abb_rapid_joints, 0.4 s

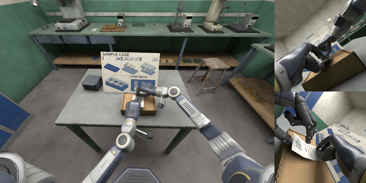R joints 36 46 -69 76 100 -41 -62, 569 9 77, 25 53 -81, 33 74 58, 0, tips 16 46 120, 25 55 126, 4 49 124, -10 42 59, -22 41 53. L joints -15 -10 -23 108 -81 -30 74, 477 8 97, 80 -12 -59, -58 9 -81, 22, tips 15 -27 124, 24 -63 125, 7 -64 125, -10 -41 62, -22 -40 55. Torso joints 552. Base. Camera 111 2 594, 69 2 -73, 3 -100 0
T_ROB_R: MoveAbsJ [36.0,46.4,-69.4,76.2,99.8,-41.5,-61.5], vmax, fine, tool0;
T_ROB_R: g_MoveTo 0.0;
T_ROB_R: Set_thumb [15.7,45.8,120.2];
T_ROB_R: Set_index [25.0,54.7,125.6];
T_ROB_R: Set_middle [4.1,48.7,124.3];
T_ROB_R: Set_ring [-10.1,41.7,58.7];
T_ROB_R: Set_little [-21.8,40.7,53.1];
T_ROB_L: MoveAbsJ [-15.2,-10.0,-23.5,108.2,-80.6,-30.2,73.6], vmax, fine, tool0;
T_ROB_L: g_MoveTo 21.9;
T_ROB_L: Set_thumb [14.6,-26.6,124.1];
T_ROB_L: Set_index [24.2,-63.3,125.1];
T_ROB_L: Set_middle [6.9,-63.6,124.9];
T_ROB_L: Set_ring [-9.7,-40.7,61.5];
T_ROB_L: Set_little [-21.5,-39.9,55.2];
Set_torso [552.1];
Set_base [0.0,0.0,0.0];

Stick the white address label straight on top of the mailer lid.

T_ROB_R: MoveAbsJ [35.6,46.4,-69.4,75.6,99.9,-41.5,-61.7], vmax, fine, tool0;
T_ROB_R: g_MoveTo 0.3;
T_ROB_R: Set_thumb [14.7,43.4,121.0];
T_ROB_R: Set_index [24.7,54.2,125.3];
T_ROB_R: Set_middle [5.1,49.7,125.3];
T_ROB_R: Set_ring [-10.1,41.7,59.8];
T_ROB_R: Set_little [-20.8,39.8,54.9];
T_ROB_L: MoveAbsJ [-15.1,-9.9,-23.5,108.2,-80.4,-30.2,73.5], vmax, fine, tool0;
T_ROB_L: g_MoveTo 24.4;
T_ROB_L: Set_thumb [14.6,-25.4,124.1];
T_ROB_L: Set_index [24.2,-63.5,125.1];
T_ROB_L: Set_middle [6.9,-63.8,124.9];
T_ROB_L: Set_ring [-9.7,-40.5,64.9];
T_ROB_L: Set_little [-20.6,-38.5,58.0];
Set_base [0.0,0.2,0.0];
